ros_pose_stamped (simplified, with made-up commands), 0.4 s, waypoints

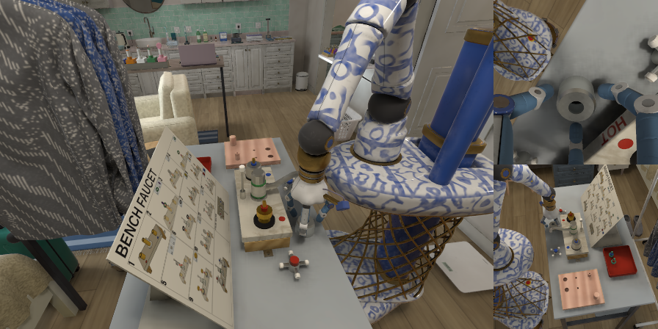R 328 261 38, -1 -1 -100, 97 23 -1, 61, tips 0 -38 146, 34 19 147, -33 19 146. Base. Camera 446 729 536, 6 -83 -56, -100 -4 -4
pose: {position: {x: 0.3282, y: 0.2605, z: 0.0385}, orientation: {x: -0.622, y: -0.783, z: 0.004, w: 0.001}}
gripper: {position: 0.0610}
thumb: {thumb_x: 0.0000, thumb_y: -0.0385, thumb_z: 0.1464}
index: {index_x: 0.0335, index_y: 0.0194, index_z: 0.1465}
middle: {middle_x: -0.0329, middle_y: 0.0195, middle_z: 0.1462}
base: {forward: 0.0000, left: 0.0000, turn_left: 0.000}

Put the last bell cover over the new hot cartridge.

pose: {position: {x: 0.3283, y: 0.2607, z: 0.0342}, orientation: {x: -0.622, y: -0.783, z: 0.003, w: 0.001}}
gripper: {position: 0.0447}
thumb: {thumb_x: 0.0000, thumb_y: -0.0308, thumb_z: 0.1460}
index: {index_x: 0.0256, index_y: 0.0147, index_z: 0.1460}
middle: {middle_x: -0.0264, middle_y: 0.0148, middle_z: 0.1457}
base: {forward: 0.0001, left: -0.0001, turn_left: 0.000}
